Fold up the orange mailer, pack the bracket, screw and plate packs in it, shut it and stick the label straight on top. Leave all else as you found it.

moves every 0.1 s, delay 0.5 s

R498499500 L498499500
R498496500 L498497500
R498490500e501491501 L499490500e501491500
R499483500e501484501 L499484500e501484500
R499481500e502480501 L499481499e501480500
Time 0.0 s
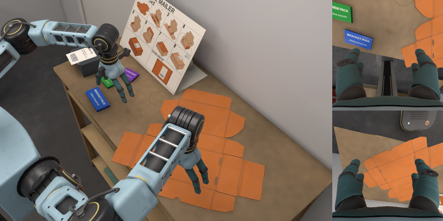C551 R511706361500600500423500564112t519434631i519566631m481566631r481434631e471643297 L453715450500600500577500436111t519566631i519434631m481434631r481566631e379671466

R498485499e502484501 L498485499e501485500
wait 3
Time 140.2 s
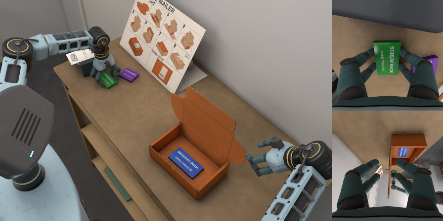C551 R566705373463576552424507436035t519474631i519526631m481526631r481474631e534680291 L435753499500600500579500562046t519530631i519467631m481468631r481531631e379678450

hold
hold
hold
hold
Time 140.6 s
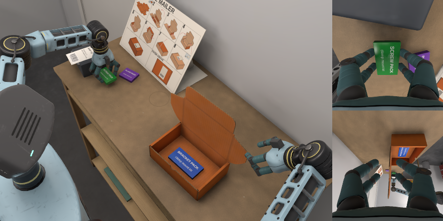C551 R566704373463576552424507436035t519474631i519526631m481526631r481474631e534680291 L435744499500600500579500561046t519530631i519468631m481468631r481531631e377675450

L505481486
L512465473
L521461461500499500500
L527468453
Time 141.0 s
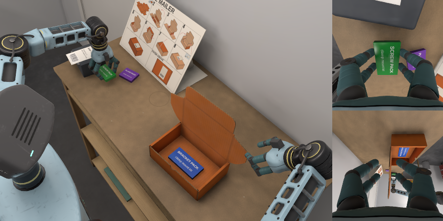C551 R566705373463576552424507436035t519474631i519526631m481526631r481474631e534680291 L435743500500600500579500562046t519530631i519468631m481468631r481531631e377675450

L533480447500498500500
L536489444499498500500
L538494442499497500500
L539495441499497500500
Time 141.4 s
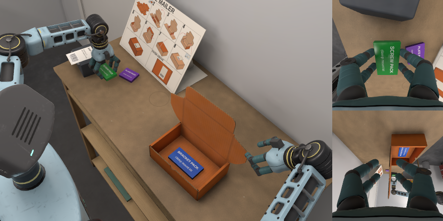C551 R566704373463576552424507436035t519474631i519526631m481526631r481474631e534680291 L438735493500600500579500562046t519530631i519468631m481468631r481531631e375673449

L539496440499497500500e527487502
L539496440499497500500
L538496441
L539496441499497500500
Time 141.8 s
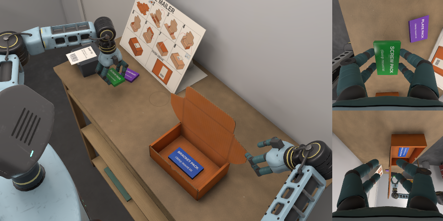C551 R566705373462576552424507436035t519474631i519526631m481526631r481474631e534680291 L452729474500600500577500564046t519530631i519468631m481468631r481531631e378671449

L539497441499497499500
L539497441
L540497442500498499500e549489491
L542497443e553489487
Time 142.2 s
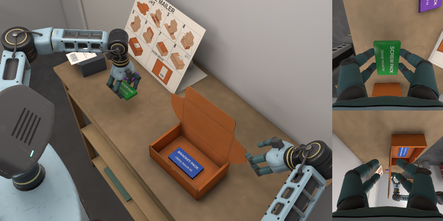C551 R566705373463576552424507436035t519474631i519526631m481526631r481474631e534680291 L464728457500600500575500566046t519530631i519468631m481468631r481531631e387667450

L545498445e556491483
L547499447e557495479
L548500448e557498475
L548500448e556500470
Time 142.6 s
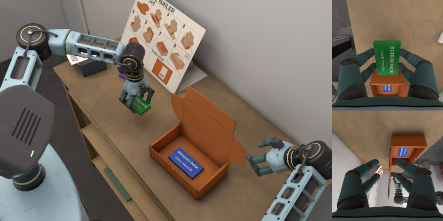C551 R566705373463576552424507436035t519474631i519526631m481526631r481474631e534680291 L477727438500600500573500568046t519530631i519468631m481468631r481531631e401664449

L548500448e555502466
L547502449499500499500
L544513451
L539527456
